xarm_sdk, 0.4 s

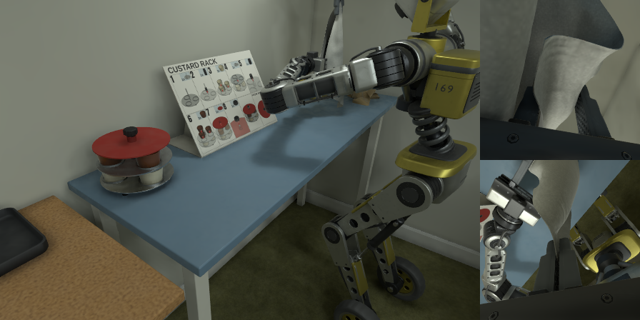R 390 -62 402, -15 8 -98, -53 -85 1, 2. L 450 -90 215, 11 -99 0, 99 11 0, 34. Base. Camera -344 1077 463, 66 -59 -46, -66 -75 0
right.set_servo_cartesian([389.9, -61.6, 401.9, 179.6, 10.0, -31.8])
right.set_gripper_position(14)
left.set_servo_cartesian([449.8, -89.6, 215.1, -23.2, 89.8, -106.9])
left.set_gripper_position(263)
base.move(0.0, 0.0, 0.0)

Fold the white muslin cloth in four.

right.set_servo_cartesian([390.0, -61.6, 401.9, 179.6, 10.0, -31.8])
right.set_gripper_position(2)
left.set_servo_cartesian([449.0, -90.2, 200.6, -16.3, 89.8, -100.0])
base.move(-0.2, 0.0, 0.0)
